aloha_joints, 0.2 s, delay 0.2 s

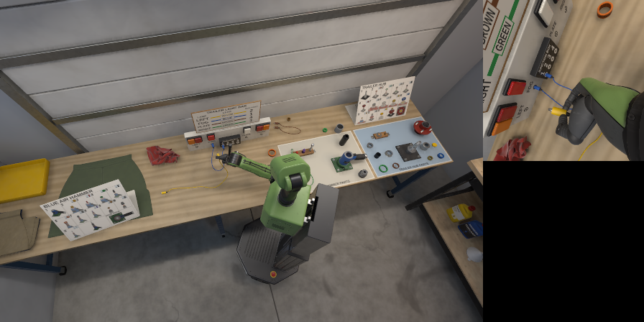R joints 2 18 124 -96 162, 496 -293 177, 89 4 -45, -37 -51 -77, 3, tips 18 34 106, 18 57 108, 6 46 62, -10 43 56. Torso joints 765. Base. Camera 115 382 1600, 14 -44 -89, -95 -32 0
[0.030, 0.318, 2.159, -1.680, 2.828, 0.03, 0.018, 0.034, 0.106, 0.018, 0.057, 0.108, 0.006, 0.046, 0.062, -0.010, 0.043, 0.056, 0.765, 0.000, 0.000, 0.000]

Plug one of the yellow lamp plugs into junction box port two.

[0.010, 0.384, 1.946, -1.695, 2.826, 0.00, 0.019, 0.045, 0.101, 0.020, 0.048, 0.103, 0.006, 0.046, 0.062, -0.010, 0.042, 0.056, 0.765, 0.000, 0.000, 0.000]
